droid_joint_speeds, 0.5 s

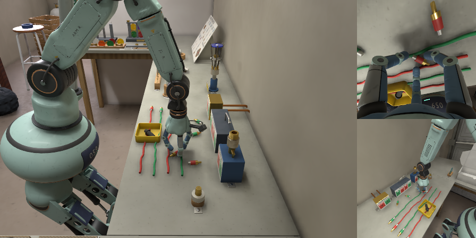R joints -2 27 123 0 21 136, 377 13 24, 0 0 -100, -70 -71 0, 38, tips 0 -27 146, 23 13 147, -23 13 146. Torso joints 241. Camera 459 -748 618, -9 85 -52, 99 11 0

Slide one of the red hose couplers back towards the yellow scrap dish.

[0.00, 0.04, 0.00, 0.00, -0.03, 0.00, 0.75, 0.000, 0.005, 0.000, -0.005, -0.003, 0.000, 0.004, -0.002, 0.000, 0.000]
